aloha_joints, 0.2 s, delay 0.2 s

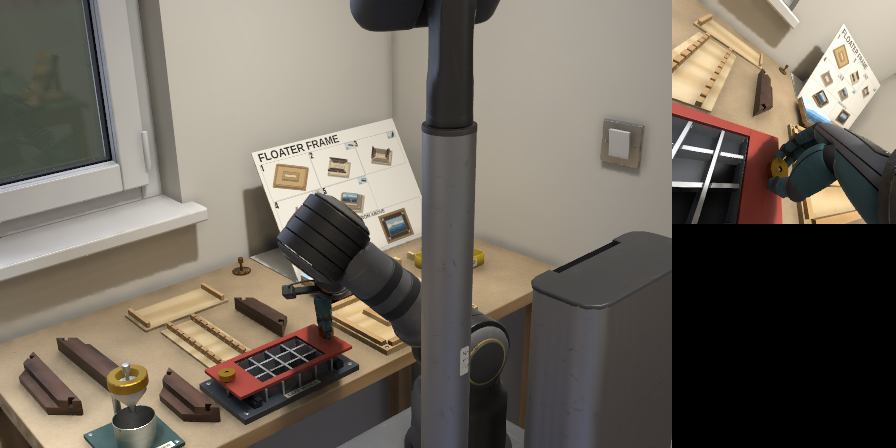R joints -81 44 -92 138 75 25 -29, 426 -56 60, 0 1 -100, 83 -55 -1, 19, tips 9 23 104, 18 55 105, 4 55 105. Torso joints 522. Base. Camera -564 708 749, 72 -58 -36, -64 -77 -4
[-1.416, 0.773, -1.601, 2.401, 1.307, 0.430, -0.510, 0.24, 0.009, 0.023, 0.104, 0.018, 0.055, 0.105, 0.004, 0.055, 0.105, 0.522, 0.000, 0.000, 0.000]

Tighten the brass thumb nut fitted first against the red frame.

[-1.403, 1.260, -1.620, 2.242, 1.037, 0.811, 0.433, 0.05, 0.019, 0.044, 0.097, 0.017, 0.041, 0.100, 0.004, 0.045, 0.101, 0.522, 0.000, 0.000, 0.000]
